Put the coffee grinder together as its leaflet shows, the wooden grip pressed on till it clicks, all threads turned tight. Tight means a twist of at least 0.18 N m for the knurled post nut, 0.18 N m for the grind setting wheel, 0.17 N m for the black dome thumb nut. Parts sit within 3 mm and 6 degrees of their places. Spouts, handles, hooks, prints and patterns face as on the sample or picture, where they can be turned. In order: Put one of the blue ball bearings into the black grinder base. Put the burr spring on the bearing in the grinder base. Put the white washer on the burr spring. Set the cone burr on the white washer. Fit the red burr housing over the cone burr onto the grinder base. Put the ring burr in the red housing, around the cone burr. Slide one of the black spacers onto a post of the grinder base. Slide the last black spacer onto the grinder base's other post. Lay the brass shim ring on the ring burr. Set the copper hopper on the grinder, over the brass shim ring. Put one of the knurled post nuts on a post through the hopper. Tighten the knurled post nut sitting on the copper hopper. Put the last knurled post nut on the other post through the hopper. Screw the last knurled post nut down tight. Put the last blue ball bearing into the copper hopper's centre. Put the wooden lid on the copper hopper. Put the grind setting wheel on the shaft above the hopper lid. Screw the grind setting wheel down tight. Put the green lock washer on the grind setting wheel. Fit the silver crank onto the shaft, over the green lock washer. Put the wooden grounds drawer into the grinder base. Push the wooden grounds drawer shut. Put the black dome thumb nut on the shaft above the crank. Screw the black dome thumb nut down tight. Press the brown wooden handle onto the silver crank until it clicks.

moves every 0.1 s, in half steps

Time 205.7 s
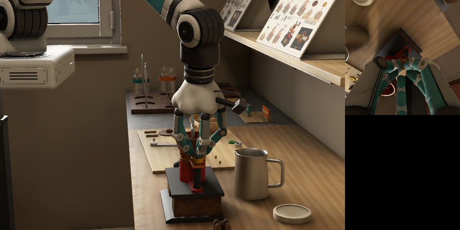C513 R512584531498598521400496507024t500481647i518496646m510514645r484517648l483494646e450477585

R497494500518508502500t500495500i505497501
Rl497499500
R497496503503502500500m501501501
Ri500499500
R499498501500500500500
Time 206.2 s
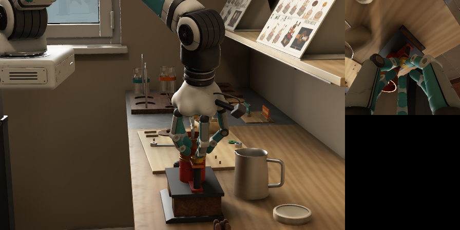C513 R512583531498596527401495510029t500478647i521493647m513519647r486518647l479493646e450481582

hold
R499502501
R500512503500498500500
R500520503
R499522501500498500500
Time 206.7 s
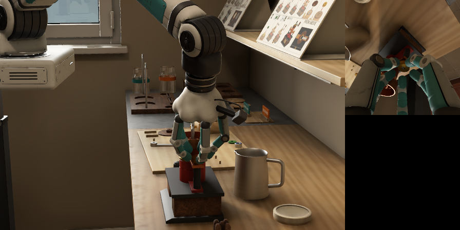C513 R512587531497596527401495509029t500478647i521493647m513519647r486518647l479493646e451483582

R499516501501498499500
hold
R497500503
Rt500501500m500499500r501500500
Rt500504500i496501500m497496500r503497500l503501500
Rt500505500i495502500m497495500r503496500l504502500
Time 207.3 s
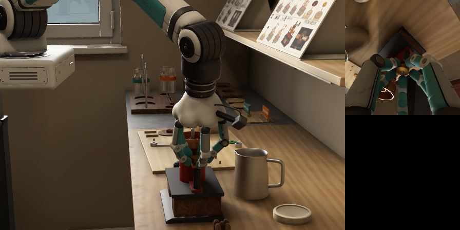C513 R512589531498596528400495508027t500479647i521493647m513518647r487518647l479493647e451485581

Rt500505500i495502500m496495500r503495500l505502500
Rt500500499i500500499m499499499r503495499l505502500
Rt500506497i491503496m494492495r505493496l507502496
Rt500515492i480506488m488483488r512485488l518505489
Rt500517491i477508486m486481486r513483486l520506486
Rm487481486
Ri479507487l519505488
Rm488481486l518504489
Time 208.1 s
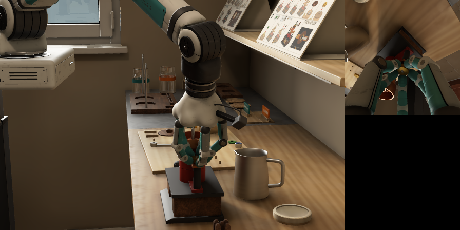C513 R512589531498596528400495508020t500482647i518494647m510515647r490514646l484496645e451485581

Rm488481487r512484488l517503490
hold
R499498501499508501500
R499498501498522507500
R499498501498530510500t500516491i478509486m488480486r513483487l519503489
R499498501498532510500t500515491i480509487m488481487r511484488l517501490
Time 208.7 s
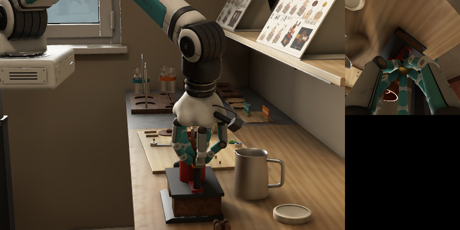C513 R512588531497596528404490525019t500482646i517492646m512514647r491515646l484497645e451485581

R499498501498524507500t500517490i477511485m485480485r512481486l520501489
Rt500519488i475513482m483478481r513478483l523501486
R499498501500502500500t500521487i472514479m481476479r514476481l525501484
Rr514478483l525500485
R499498501i473514480m482475479r513481486l522499487
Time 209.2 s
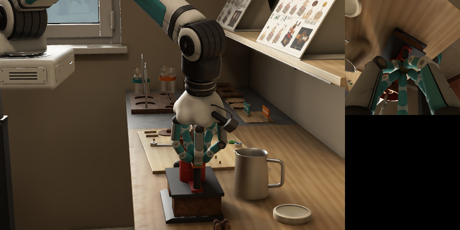C513 R512588530498596528406488532017t500483646i517493646m511514647r492512644l486497644e451485581

hold
hold
hold
Rr514482485l523498486
R499498501500500500500
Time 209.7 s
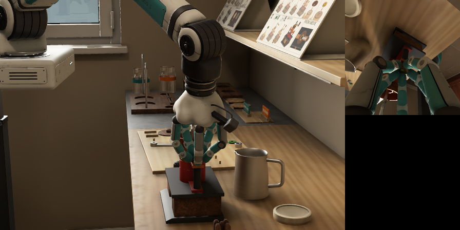C513 R512588530497596528406488532016t500483646i516494646m509515646r491511645l486496644e451485581

hold
Ri474514480m485473478l523498486
hold
Rt500514492i482509488m490481487r510489491l515500492
Rt500503498i495502497m497495497r502497498l504500498
Rt500499500i500499500m500501500r500501500l499500500
Ri501500500r499501500
Rt500499500l499499500
Ri501500499m500500499r499501500l498499500
Rt500498499i502500499m501501499r498503500l496498500
Rr497503501l496498501
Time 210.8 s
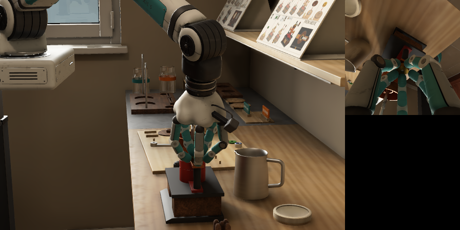C513 R512588530497596528406488532022t500480646i519493646m511518647r490513644l483496644e451485581

Rt500499500r497503501
Rl500500501
Rr500501500
Rt500499501i501500501m501501501r500502501l499499501
Rt500499500m502500500l498499501
Rt500499500i501500501r499502501l498498501
Rm501500500r499502501l498499501
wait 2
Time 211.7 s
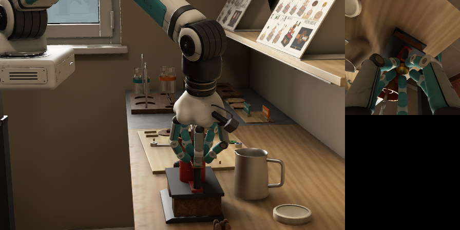C513 R512588530497596528406488532028t500478646i521493647m513518647r487518647l479494646e451485581

R497496505
hold
hold
hold
R498500504499484496500
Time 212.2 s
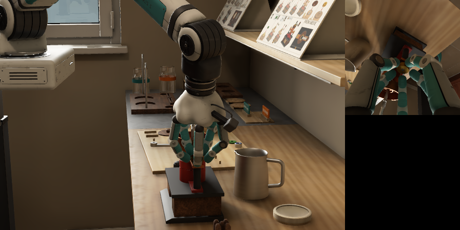C513 R512588531497596528405489530028t500478646i521493647m513518647r487518647l479493647e451484581

R498504504499468490500
R498502504499466490500
R497500503500474492500t500501500m499498500r501499500l502500500
R497498503502486496500t500505500m497496500r503496500l505501500
Rm497496500
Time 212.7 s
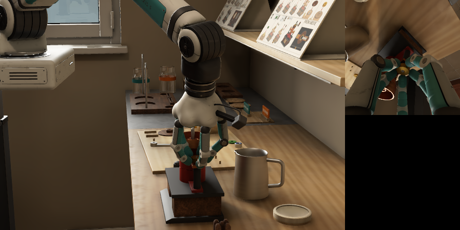C513 R512589531497596528400495508024t500480647i522493647m512517647r488516647l482494647e451484581

R499496501500498500500t500502500m500499500r503496500l505502500
Rt500499500r503495500l503501500
Rt500508496i489503495m492489494r507491494l510504494
Rt500515492i481506489m486482488r512484488l518506488
R499498501t500516491i479507488m486481486r512483486l520506487
Rr512484487l519506488
Rr512485488
Ri480506489m488481487l518506488
Rr513486488
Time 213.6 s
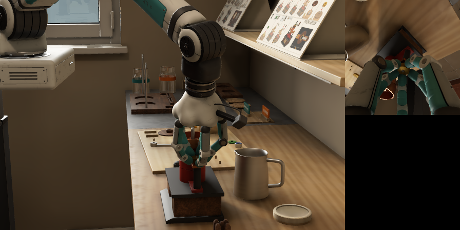C513 R512588531497596528400495507019t500482646i520494646m511515647r490512646l485495646e451484581

R499498501500504500500
R499498501500514503500t500517491i478507487m486479485r514484486l520506487
R499498501498524507500t500519489i475507484m485476482r516481483l523506485
R499498501498530510500t500521487i473509482m483474479r517479481l525506483
R499500501498532510500r515481483l523504484
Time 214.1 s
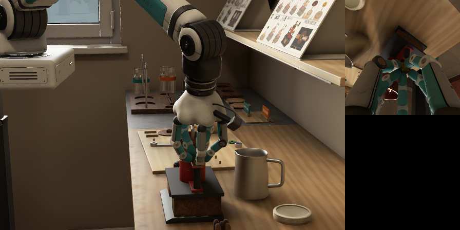C513 R512588531497596528404490526016t500482646i520492646m511515647r493510643l489498643e451484581

R497502500500532508500i472511481r513484487l520502487
R497502500500534508500
R497502500498534510500
R496502501497530508500m484473478r512485487l520500487
R496502501497518505500
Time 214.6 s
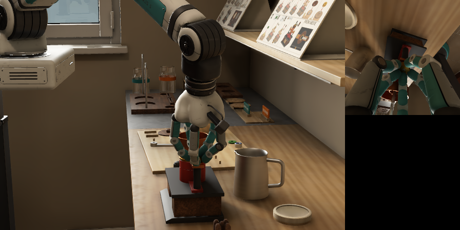C513 R512588531498596528416483552016t500482646i520492646m510515646r494510644l489498644e451484581

hold
Rt501521487i472513481l520499488
Rt501521487i472513480m486473479l520498488
R499498501500500500500m490474482
hold
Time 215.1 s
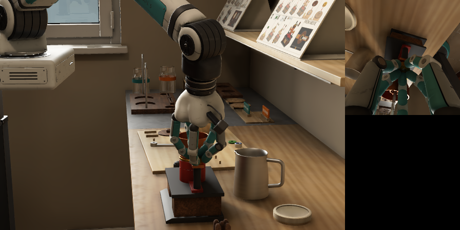C513 R512588531498596528416483552014t500482646i520493646m507514645r493509644l489497644e451484581

Rt501522486m491473482r512486488
hold
R499498501500500500500t501522486m492473482r511486488l519497488
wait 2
Rm493472482r511487488l519497489
Rt501521487i473512481m492473483r510488490l517499490
Rt500510494i486506492m495488493r505494495l509499495
Rt500499500i499500500m500499500r499500500l500499500
Ri501500500m501500500l499500500
Rm501501500r500501500l499500500
Rt500500499i501500500r499501500l499500500
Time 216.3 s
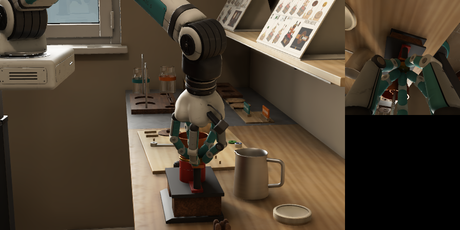C513 R512588531498596528416483552018t500480646i522492647m507517645r493511644l488497644e451484581

Rt500499500m501501500r499502500l498499500
Rt500498500i502500500m502501500r498502500l497499500
Ri502500499l497499500
Ri501500499m502501500
Ri499500500l499500500
Rt500501500l501500500
Ri498500500m500499500l501500500
Ri497501500
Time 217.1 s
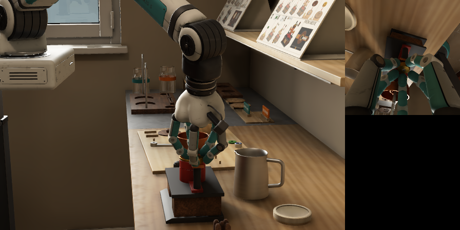C513 R512588531498596528416483552021t500479646i522492646m509518645r491512644l485496644e451484581

R497498503500490497500
R496502501499474493500
R496504501499458487500
R497502503499448484500i498500499
R497500503501450486500
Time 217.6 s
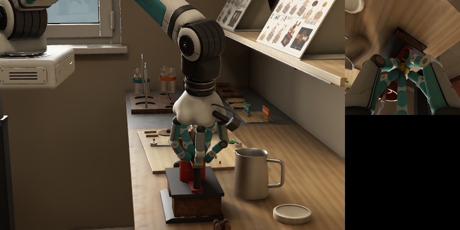C513 R512588531498596527403492522022t500479646i521493647m509518645r489512644l485495644e451484582

R497500503502462490500i499500499m504500501r499505502l495499502
R497502503500478494500t500504500i499500500
Rt500505500i500500501l496499502
Rt500501500i499500500r500500501
R497496503t500506496i489503494m495492495r506491495l509503495
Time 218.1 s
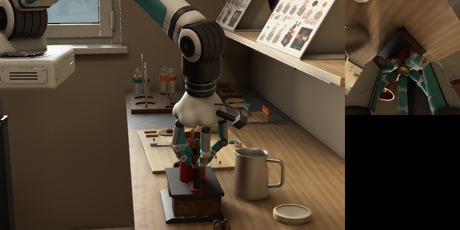C513 R512589531498596527400495508024t500481647i521493647m513518646r489516646l481494646e451484582

Rt500513491i479507487m488483489r512483488l519506488
Rt500519488i473509482m485478484r516478482l525508483
Rm486480485r515480483l521506486
Rt500513493i482507489m491486491r510488491l510501495
Rt500514492m492486491r508493495
Rr509493495
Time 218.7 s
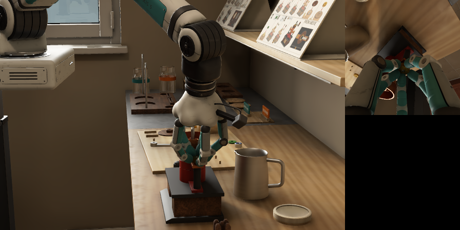C513 R512588531497596528400495508017t500481646i519493645m510516645r491510643l487496643e451484581

R499500501499508501500m492485491
R499500501500522506500t500516491i479508487m491483489r511491493l513501493
R497500503500530508500t500518489i476509484m489480486r512489491l516501491
R497500503497534508500t500520488i474511482m487479484r513487489l519501489
R497500503497526505500t500520487l519500488
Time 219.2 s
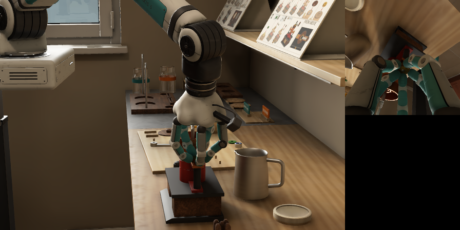C513 R512588531497596528404489527017t500482646i518491645m512514645r493511643l487498643e451484581

Ri476514482m485480484l519498488
Ri476515482r511486489l520496488
hold
R499498501500500500500i476516482m484481483r510486489l520495488
hold
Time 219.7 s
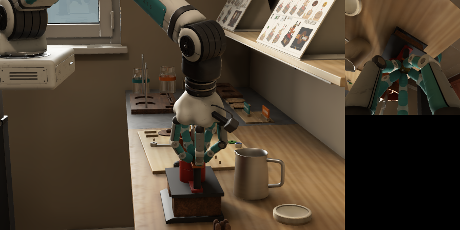C513 R512588531498596528406488531017t500483645i518491645m512514645r493511643l487499643e451484581

Rt501519488i476516481m483480483l520493488
hold
hold
R497498503t500511494i485508491m491488492r506492495l512497494
Rt500501500i499501500m499499500r501499500l501500500
Rt500499500i501500500m501500500r500501500l499500500
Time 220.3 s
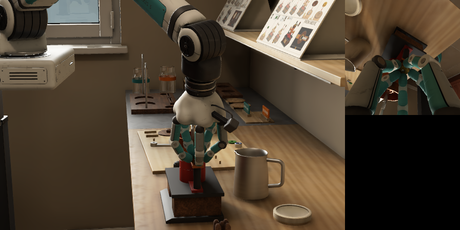C513 R512588531498596528406489531018t500482646i518491645m512515645r493511644l487498643e451484581

hold
Rt500500499i500500499m500500499r499502500l499499500
Rt500500499i501500499m500501499l498499500
Rt500499499m501501499r498503500l497499500
Ri501501500m501501500l496499501
Ri501501500m500501500r498502501
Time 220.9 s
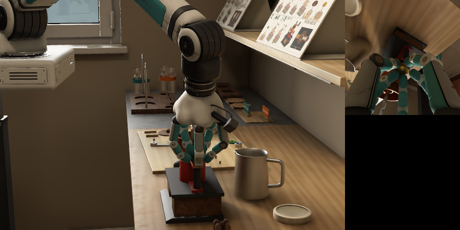C513 R512588531498596528406489532024t500479645i521490645m514517645r491514643l483497643e451484581

Rm499500500l499500500
Rm499499500r500500501
Rr501500500l501500500
hold
R499498501499496499500
R499498501499484496500
R497500503500476494500i499500500
R497500503500478494500i498500500
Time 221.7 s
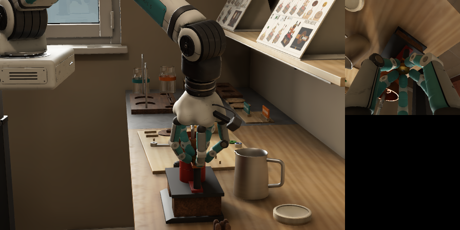C513 R512588531497596528403491522023t500479645i521491645m513516645r491515644l484497643e451484581

R499498501500484494500
R499498501500492497500r500499499
Ri498500500
hold
Rt500500501i504502501m501503501r496504503l495496503
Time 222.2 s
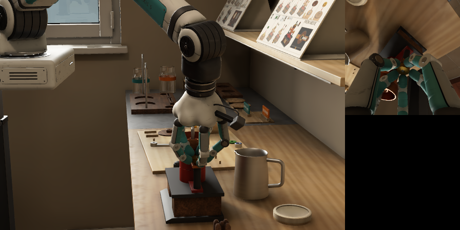C513 R512588531497596528401493514024t500479645i520491645m513516645r490515644l483497644e451484581

Rt500502501
Rt500502501
Rt500503501m501502501r498502501
Rt500502499i495501498m497497499r503496498l504501498
Rt500510494i484505492m490487492r510487492l516505492
Rt500517489i475508485m485480485r515479484l525508484
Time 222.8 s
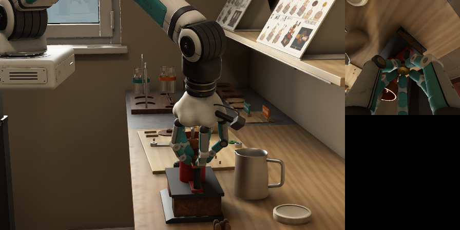C513 R512589531497596528401493515021t500481646i519494644m512516645r490514644l484495644e451484581

Rt500518488i477508485m486480484r514481485l522507485
Rr512484488l519505488
Rt500516491i480507488m489483488r510488492l515503491
Rt500518489i478508486m488480486r511486490l518504489
hold
R497500503499506501500l518503488
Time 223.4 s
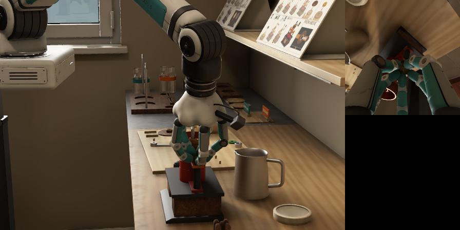C513 R512588531497596528401493515017t500482645i518493644m510515644r491511643l487496643e451484581

R497500503500522506500r512487489
R497500503498534510500
R497500503498536510500
R497500503498536510500i479511485m487481485r510486489l519500488
R497500503498538510500i479513485m486482485r508486489l519498488
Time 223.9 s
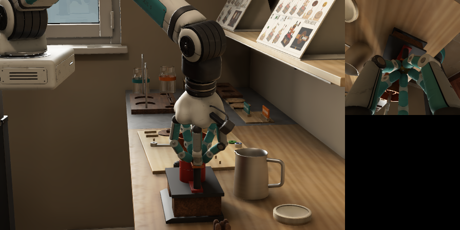C513 R512588531498596528411485544017t500482645i517490644m513513644r494512643l487499642e451484581

R497500503497532508500i480514485m484483485l519496488
Ri480515485r507485490l519495489
R497500503500506503500r507484490l520494489
hold
Ri480516484r506484489l520492488
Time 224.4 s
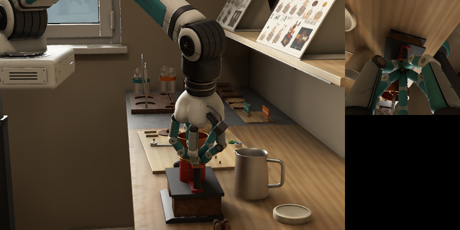C513 R512588531498596528417482553015t500482645i517491644m509513642r493512643l486498643e451484581

R499498501500500500500i480515485m489484489
hold
hold
Rt501518488i480515484m491483488l521493487
Rt500512493i485508491m494489493r505490493l514498492
Rt500503498i497503498m498497498r501497498l503499498
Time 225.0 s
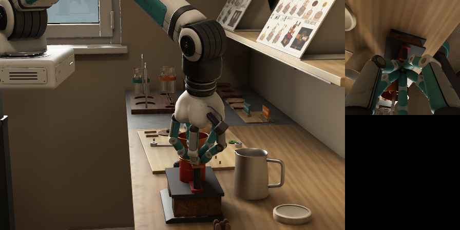C513 R512588531497596529417482552016t500482645i517492644m509514643r493511644l486497643e451485581

Rt500499500i501500500m500501500r500501500l499500500
Rr499501500
Rt500499500i501500500m501501500l499499500
R498500504r499501500l498499500
Rt500498499i502500499m502502500r499502500l497499500
Rt500498500i502500500l497499501
Rr498502501
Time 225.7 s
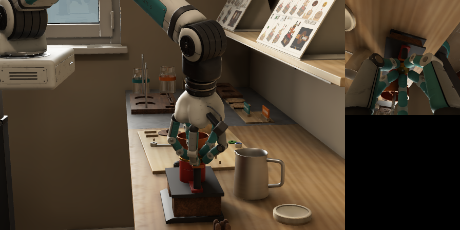C513 R512588531497596528417482553022t500479645i521491644m511517643r492513643l483496643e451485581

hold
Rr498502501
Rt500501500i499500500m500499500
Ri498500500m499499500r498502501
R497498503499492499500i497501500
R497500503499468490500m499499500r498503501
R497500503499448484500
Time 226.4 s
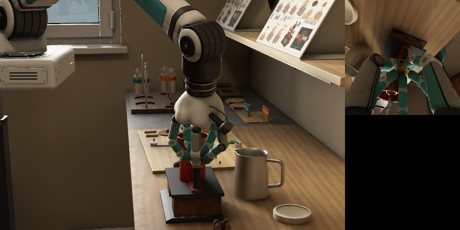C513 R512588531498596528409486538023t500479645i519492645m510517643r490515644l483496643e451484581

R497498503499448484500r499501500
R498498504501458489500t500500501i504500502m505505503r498502502l497497503
R498498504502478493500t500498501r499500502l499498503
Rr500499502l500499502
R497498500500500500500r501497501l503501501
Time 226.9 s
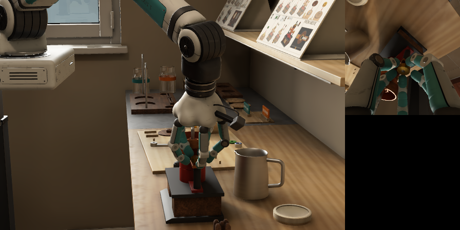C513 R512589531498596528401493515030t500477646i523492647m515521646r488516646l481494646e451484581

Ri501500500m501501501r502497500l504501500
Rm501501501r503496500l505501500
Rt500501500i499501499m500499500r501499499l502501499
Rt500509496i487505494m493489494r508489493l513504492
R499498501t500516491i477508487m486481487r514481484l522508484
Rt500518489i473509483m484479484r517477480l527509480
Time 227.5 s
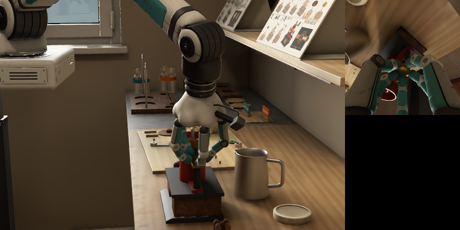C513 R512589531497596528401493515020t500482644i520494645m512516643r490513646l485495645e451484581

Ri474508483m488483488
Rt500515491i474507483r516482484l524507484
Rt500511494i474506483r516484484l521506484
Ri476506484m489484488r516482483l522507483
R497504503499504501500
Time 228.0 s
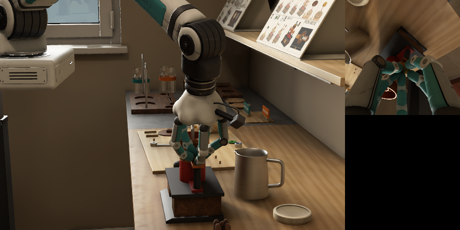C513 R512588531498596528401493515013t500487641i519496644m510515642r491509644l489497644e451484581

R497504503500518506500
R497504503500532508500
R496504501499536511500
R496504501499538511500
R496504501499538511500
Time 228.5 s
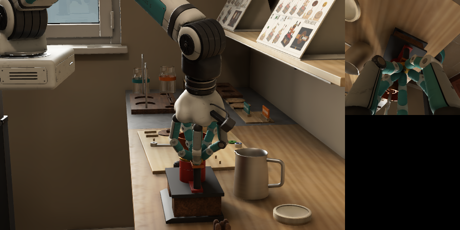C513 R512588531499596528411486543013t500487641i520494645m512514643r493510644l489498644e451484582

R494504503499534511500
R493506501500520508500
R493506501
hold
hold
R497498500500500500500
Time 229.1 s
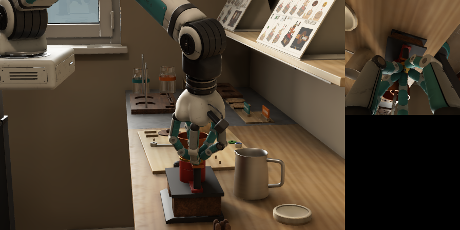C513 R513588531498596527416484552013t500487641i520493645m513513643r494510644l489499644e451484582

hold
hold
hold
R499498501500500500500
hold
hold
hold
R499498501500500500500
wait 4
Rt500507496i478507487m488487490r511484486l517503487
Rt500499501i489504495m493495497r503494495l505499496
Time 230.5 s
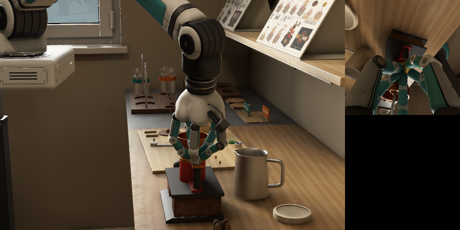C513 R513587531498596527415484551013t500487641i520493645m513514643r494511644l489499644e451483582

Rt500490505i501500501m500504503r494506501l490495502
Rt500487505i505499501m502507503r492510502l486494503
Rt500486505i505499501m503508504r491511503l486495504
Rt500494502m504507503r494507502l493497502
Rt500499501m502503502r493507503
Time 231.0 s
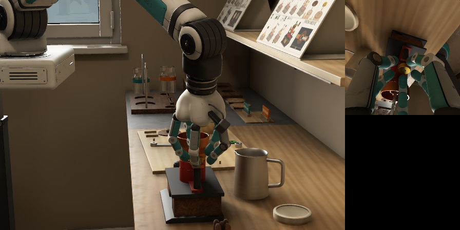C513 R513587530498596527416484551032t500473647i524492646m515522647r490516644l476492647e451484582

Rt500501500m501500500r493508503
Rm499499499r492509504
Rr491510504
Rr490511504
Rr489511504
Rt500501500r490510504
R495500510501492499500t500503500i497501500m498497500r496503503l503501500
R492504509502474496500t500505498i495501498m497495498r500499500l506502498
